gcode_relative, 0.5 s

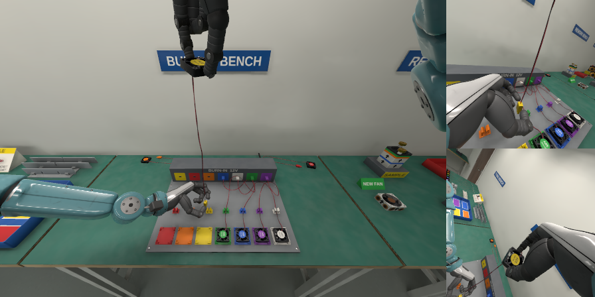R 422 38 498, 20 16 -97, 74 62 26, 25, tips 15 15 125, 15 65 126, 7 45 63. L 451 48 86, -15 -82 -56, -98 20 -2, 14, tips 17 -26 106, 17 -67 107, 6 -43 75. Base. Head 0 37. Camera 175 0 520, 80 0 -60, 0 -100 0

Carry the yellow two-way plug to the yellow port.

T1 G91 G1 X0.0 Y0.0 Z0.0 A0.0 B0.0 C0.0 S9.7
T2 G91 G1 X0.0 Y0.0 Z0.0 A0.0 B0.0 C0.0 S5.2
T2 M100 (thumb) -0.1 -5.7 0.0
T2 M100 (index) 0.4 7.4 -0.2
